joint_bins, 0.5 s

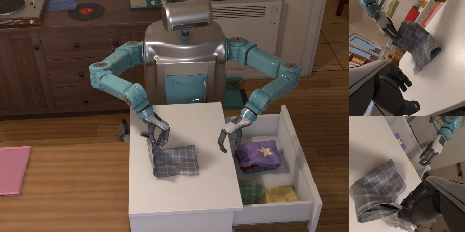R joints 116 28 -89 64 111 -73 -57, 637 -143 337, 30 -17 -94, 5 98 -17, 0, tips 15 38 125, 22 50 126, 4 47 126. L joints 103 43 -82 86 103 -52 -36, 624 141 292, 31 -7 -95, -30 94 -17, 35, tips 15 -22 125, 21 -72 125, 4 -72 125. Torso joints 241. Base. Camera 1959 -112 1600, -76 2 -65, 5 100 -2

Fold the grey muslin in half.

126 143 131 129 129 121 115 1 128 128 128 128 128 128 128 128 128 130 111 125 127 115 133 148 93 128 128 128 128 128 128 128 128 128 128 128 159 128
